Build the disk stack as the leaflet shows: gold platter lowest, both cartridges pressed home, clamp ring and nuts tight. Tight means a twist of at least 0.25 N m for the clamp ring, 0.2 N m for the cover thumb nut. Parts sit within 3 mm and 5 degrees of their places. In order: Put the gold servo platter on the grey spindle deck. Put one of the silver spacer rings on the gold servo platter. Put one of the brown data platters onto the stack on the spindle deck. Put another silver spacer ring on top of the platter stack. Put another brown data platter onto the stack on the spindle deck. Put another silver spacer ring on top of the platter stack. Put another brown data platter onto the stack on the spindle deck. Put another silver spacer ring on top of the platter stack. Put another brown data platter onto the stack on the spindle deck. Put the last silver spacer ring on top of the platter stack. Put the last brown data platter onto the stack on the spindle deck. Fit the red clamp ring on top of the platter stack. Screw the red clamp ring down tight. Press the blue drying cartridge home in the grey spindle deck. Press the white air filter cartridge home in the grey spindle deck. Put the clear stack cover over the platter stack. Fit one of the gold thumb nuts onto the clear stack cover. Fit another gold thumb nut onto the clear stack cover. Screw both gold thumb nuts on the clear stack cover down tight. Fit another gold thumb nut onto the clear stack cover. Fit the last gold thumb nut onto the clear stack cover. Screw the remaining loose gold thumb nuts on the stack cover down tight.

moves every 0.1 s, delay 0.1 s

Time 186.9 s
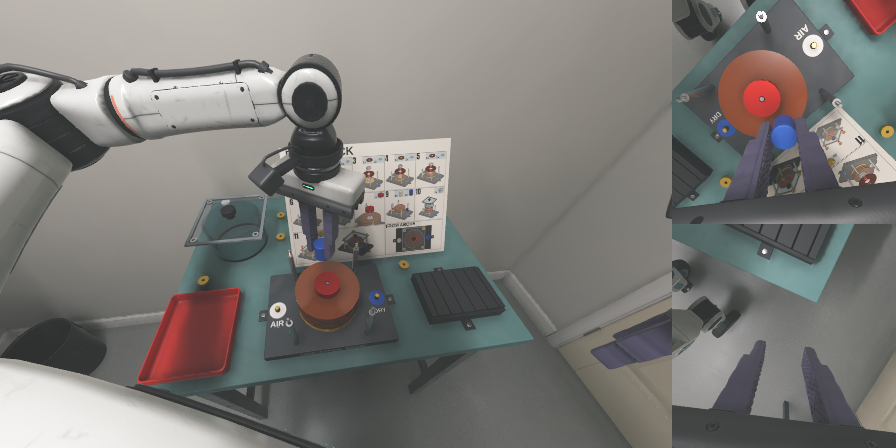C545 R597588275500600500592500538042e635546214 L497587317499600500412499548026e420526314 E515545

L549512491500512499500
L538510493501510499500
L527508496501507499500
L520508497500505499500e516502500
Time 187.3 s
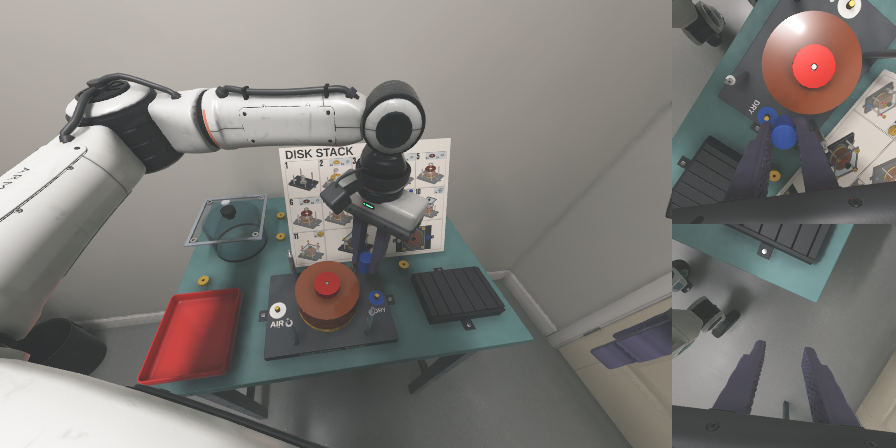C545 R597588275500600501592500538042e635546215 L518592313499600500422499563026e444529318 E515545

L518517497500505499500e515507500
L517529497500504499500e516513500
L511539498500503500500
L503542500
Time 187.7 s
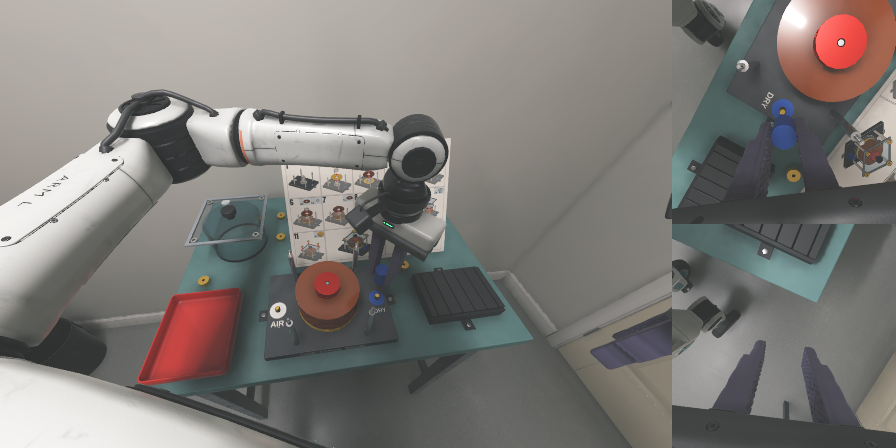C545 R597588275500600501592500538042e635546214 L525604312499600500426500568026e450534318 E515545

L499534500
L499521500
L500510500
hold
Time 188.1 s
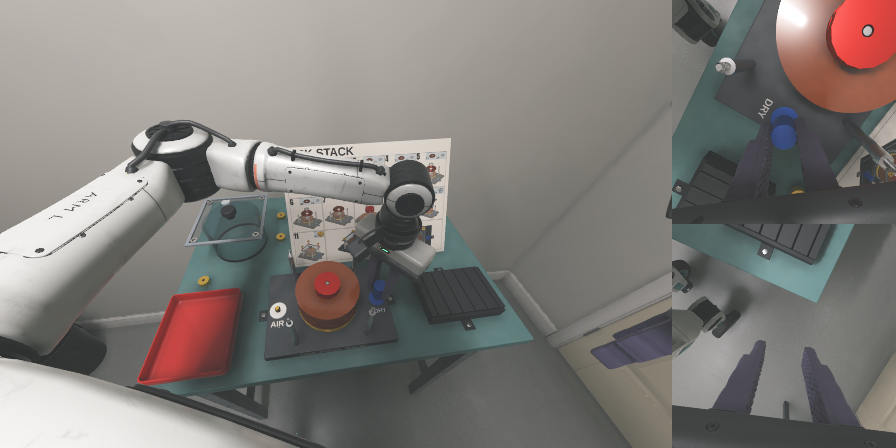C545 R597588275500600501592500538042e635546214 L525614312499600500427500568026e450540318 E515545

hold
hold
L500502499
L500505499
L500508500
